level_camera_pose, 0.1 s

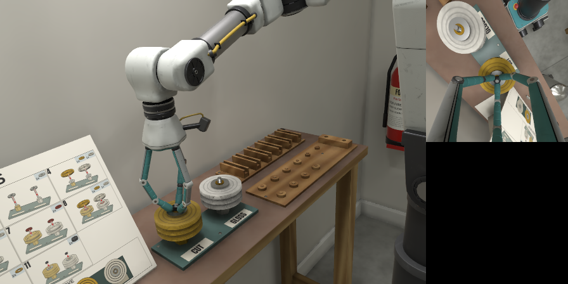R -123 422 665, 0 100 0, -32 0 -95, 11, tips 0 -12 197, 11 5 198, -10 7 198. Base. Camera 515, -4 39 92, 99 10 0
R469606416500600500468500405011t500500500i500500500m500500500 B500500500

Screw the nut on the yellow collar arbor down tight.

R469606416500600500429500429011t500517494i475488489m522486489
